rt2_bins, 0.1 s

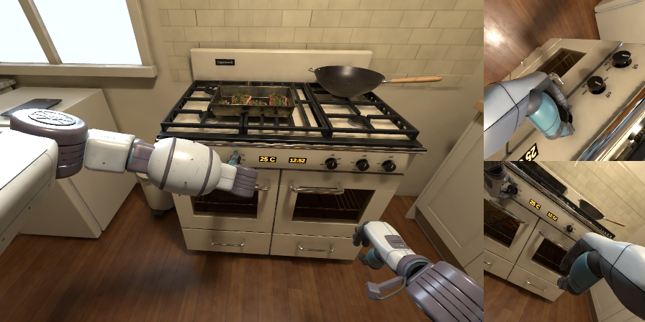R 667 -151 771, 33 8 -94, 91 26 34, 18, tips 21 39 153, 30 77 155, 6 77 154. L 867 329 795, 95 32 0, 9 -28 96, 32, tips 20 -24 154, 31 -74 154, 6 -77 155. Base. Head 22 37. Camera 238 33 1323, 74 30 -60, 38 -93 0

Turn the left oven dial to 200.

0 128 128 128 128 128 128 218 128 128 128 128 128 128 128 128 128 128 128 128 128 128 128 178 128 130 128 128 125 128 128 125 128 128 128 128 128 128
